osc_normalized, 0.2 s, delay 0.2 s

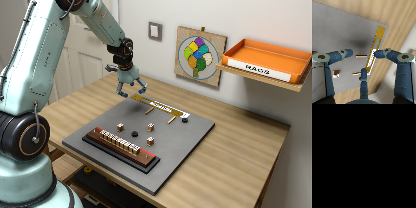R 536 -126 134, 36 -8 -93, 73 -60 33, 56, tips 0 -38 141, 30 18 137, -31 18 137. Base. Camera -491 -450 739, 83 18 -53, 23 -97 4

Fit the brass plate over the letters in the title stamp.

[0.187, -0.038, -0.030, -0.039, 0.092, 0.269, 0.21, 0.000, 0.000, 0.000, 0.000, 0.000, 0.000, 0.000, 0.000, 0.000, 0.000, 0.000, 0.000]
